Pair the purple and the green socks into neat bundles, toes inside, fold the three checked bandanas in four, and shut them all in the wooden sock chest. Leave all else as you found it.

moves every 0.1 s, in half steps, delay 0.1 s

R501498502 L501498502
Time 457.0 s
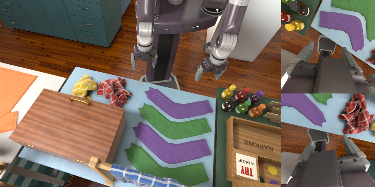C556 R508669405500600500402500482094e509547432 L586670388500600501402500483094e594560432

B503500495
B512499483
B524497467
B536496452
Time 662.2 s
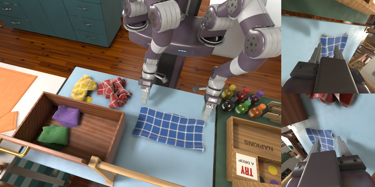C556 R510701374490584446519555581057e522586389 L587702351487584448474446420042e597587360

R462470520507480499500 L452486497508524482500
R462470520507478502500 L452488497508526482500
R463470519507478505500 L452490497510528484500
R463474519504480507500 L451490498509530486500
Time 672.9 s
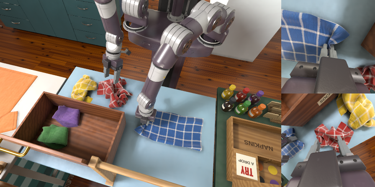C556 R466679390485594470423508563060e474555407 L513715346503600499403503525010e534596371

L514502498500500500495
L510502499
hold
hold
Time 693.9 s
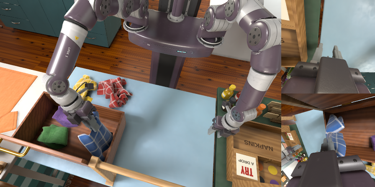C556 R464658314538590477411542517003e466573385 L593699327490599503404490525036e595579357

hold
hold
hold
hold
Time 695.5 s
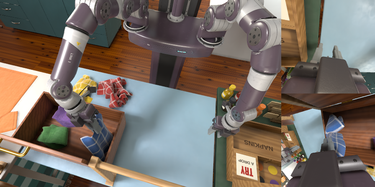C556 R465664315538590477411542517003e466576383 L593699327490599503404490525036e595579357

R488542508
R478540511500502500500
R469534513
R462530514501500502500
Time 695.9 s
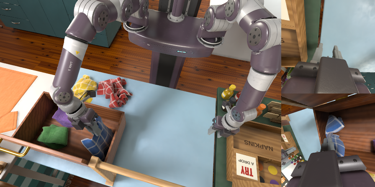C556 R461675316538589477411542517003e463583382 L593699327490599503404490525036e595579357

R458522515
R456520517500500503500
R456520517
R456520517500500503500
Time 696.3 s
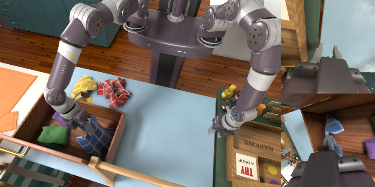C556 R451680319537590477410541517003e457588383 L593699327490599503404490525036e595579357

R456522514
R461526513501502502500
R461530513503502503500
R462532512
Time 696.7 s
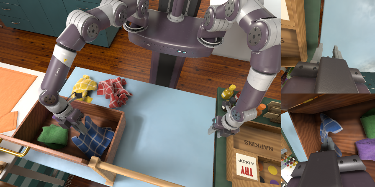C556 R442686321536591478410540518003e453595384 L593699327490599503404490525036e595579357

R468534512500500503500
R469536511
R471538509498500504500
R474540510
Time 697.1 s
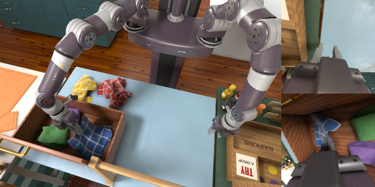C556 R436694323535591478409539518003e449605384 L593699327490599503404490525036e595579357

R477544510500502503500
R481544509501502504500
R482542507
R485538507
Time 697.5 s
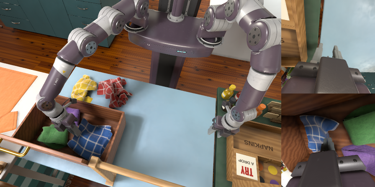C556 R431702324533592478409537519003e448613385 L593699327490599503404490525036e595579357

R491530505500500503500
R495518504
hold
hold
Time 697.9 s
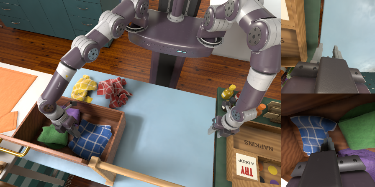C556 R429708324532592478408536519003e448623387 L593699327490599503404490525036e595579357

hold
hold
hold
hold
R503498503
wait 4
R503496503500500500523
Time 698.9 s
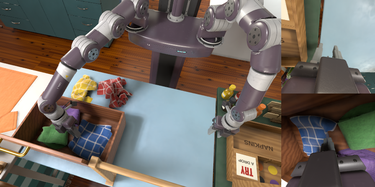C556 R429708324531592478408536519003e448623387 L593699327490599503404490525036e595579357

hold
R503498503
hold
R500498503
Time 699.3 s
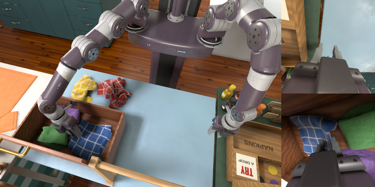C556 R429708324532592478408536519026e448622387 L593699327490599503404490525036e595579357

R491496505
R479490510
R466476516
R462462517498500501500
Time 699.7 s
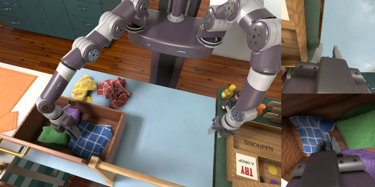C556 R427707325531592478408535519026e447625388 L593699327490599503404490525036e595579357

R472444516496500501500
R489430515496502501500
R502422514496504501500
R506430513496504501500
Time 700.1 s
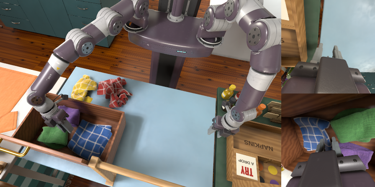C556 R421697327531592476408536518026e443613389 L592699327490599503404490525036e595579357

R507458508
hold
R501500502500500500500
hold
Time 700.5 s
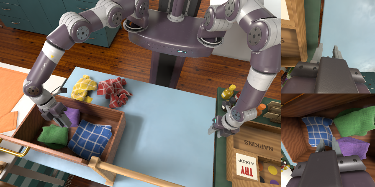C556 R422688329530592473409535519026e443600390 L593699327490599503404490525036e595579357

hold
R505466509494506502516
R507438515491514505500
R510430521488522508500
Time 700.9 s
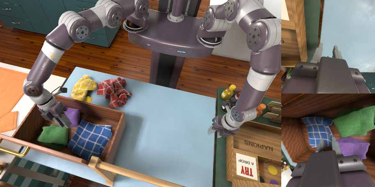C556 R422686329529591471409535520030e443596391 L592699327490599503404490525036e595579357

R513440524488526508500
R512450526488528508500
R510458526490528506500
R509466529490530504500
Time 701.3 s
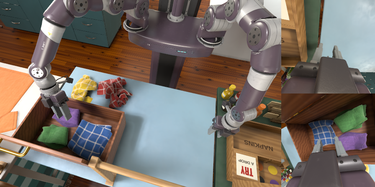C556 R424673333517589459412532534042e448575396 L593699327490599503404490525036e595579357

R511474531491530502500
R513482536494530500500
R516488539496530498500
R518494545497532497500
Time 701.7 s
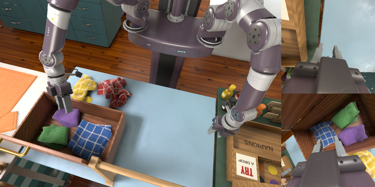C556 R426668341504587450422534553042e453562403 L593699327490599503404490525036e595579357

R521500551499532496500
R522502555502532496500
R521502558502532496500
R521502558500532494500
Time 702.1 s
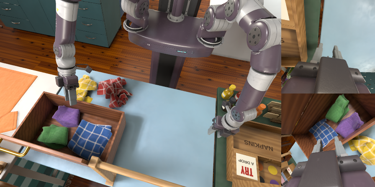C556 R430667351494586450437536569042e458557408 L593699327490599503404490525036e595579357

R521504558500532494500
R519504552500532494500
R519504550500532494500
R519508547502532493500
